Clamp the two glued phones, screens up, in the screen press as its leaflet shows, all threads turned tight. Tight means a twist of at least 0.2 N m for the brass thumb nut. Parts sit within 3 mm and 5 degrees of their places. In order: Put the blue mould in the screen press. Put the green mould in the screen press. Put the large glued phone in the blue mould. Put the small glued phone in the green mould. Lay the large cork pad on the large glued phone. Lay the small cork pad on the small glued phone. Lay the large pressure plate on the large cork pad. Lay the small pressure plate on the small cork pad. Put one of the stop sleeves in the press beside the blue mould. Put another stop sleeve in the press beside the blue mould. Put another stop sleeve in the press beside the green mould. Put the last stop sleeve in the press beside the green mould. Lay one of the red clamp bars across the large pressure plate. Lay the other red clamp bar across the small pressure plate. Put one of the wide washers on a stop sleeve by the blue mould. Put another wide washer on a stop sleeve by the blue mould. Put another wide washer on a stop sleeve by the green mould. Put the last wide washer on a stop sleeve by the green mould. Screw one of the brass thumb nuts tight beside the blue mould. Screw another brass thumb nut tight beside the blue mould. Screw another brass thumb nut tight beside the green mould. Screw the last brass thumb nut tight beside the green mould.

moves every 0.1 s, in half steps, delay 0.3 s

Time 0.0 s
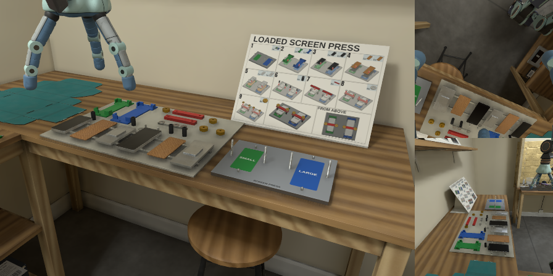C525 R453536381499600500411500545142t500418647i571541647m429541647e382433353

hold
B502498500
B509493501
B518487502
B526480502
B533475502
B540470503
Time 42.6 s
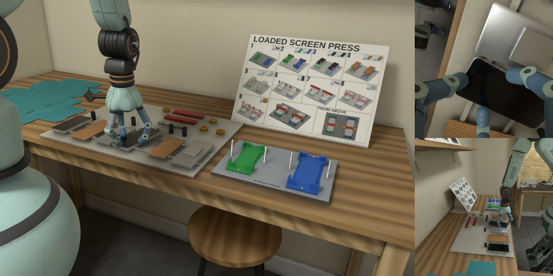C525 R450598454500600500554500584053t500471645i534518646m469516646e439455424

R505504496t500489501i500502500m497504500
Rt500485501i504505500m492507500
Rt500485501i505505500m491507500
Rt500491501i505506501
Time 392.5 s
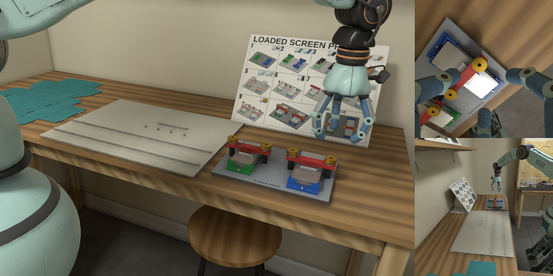C525 R571571415500600500479500402065t500459646i535520647m465520647e494478393

R483472461
R490484479
hold
hold
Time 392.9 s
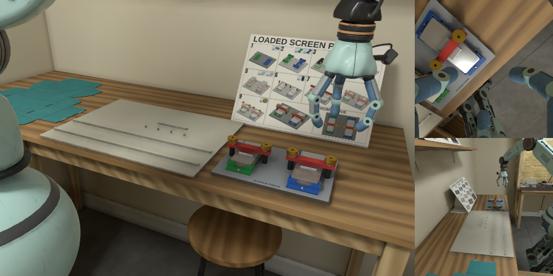C525 R565559402500600501479501402070t500457647i537521647m463521647e486464386

R502500501
hold
hold
hold
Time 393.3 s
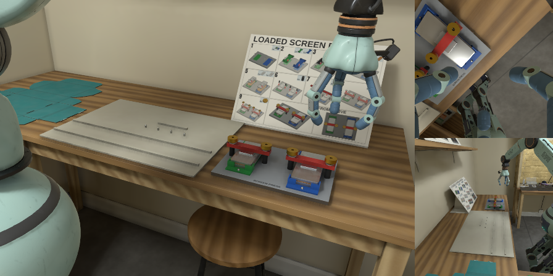C525 R563557399499600500479500402070t500457647i537521647m463521646e485462385

hold
hold
hold
hold
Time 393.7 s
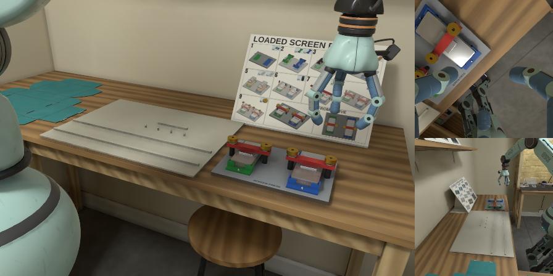C525 R564557399499600500479500402070t500457647i537521647m463521646e485462385

hold
hold
hold
hold
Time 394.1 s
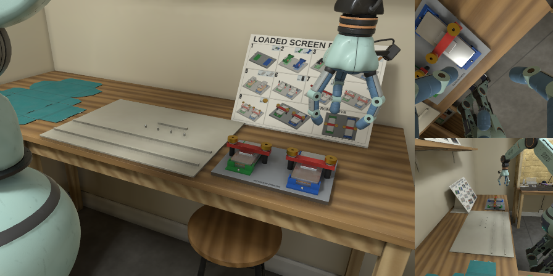C525 R564557399499600500479500402070t500457647i537521647m463521646e485462385

done
